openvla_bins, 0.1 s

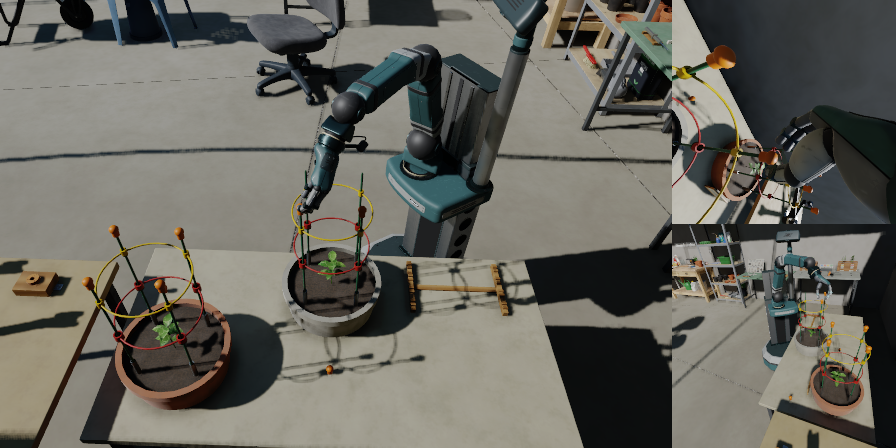R -74 -55 1137, -55 57 61, -1 72 -69, 33, tips 15 23 124, 24 71 125, 6 71 125. Base. Camera 1911, 2 -70 -71

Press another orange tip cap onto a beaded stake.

133 122 121 128 127 127 88 128 127 128 128 128 128 128 129 128 128 128 128
